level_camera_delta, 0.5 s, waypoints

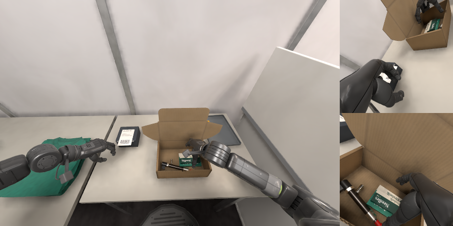R 109 560 289, -15 99 -3, -11 1 99, 96, tips 15 -13 123, 23 105 124, 6 107 125, -10 40 66, -22 39 59. L -295 522 261, 12 98 13, -67 17 -72, 26, tips 15 -26 124, 24 -67 125, 6 -67 125, -10 -40 66, -22 -39 59. Base. Camera 644, 0 68 74, 100 0 0

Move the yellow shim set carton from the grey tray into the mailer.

R527446488482547513500t500501500i500499500m500500500r500500500l500500500 L500500500500500500501t501500500i500500500m500500500r500500500l500500500
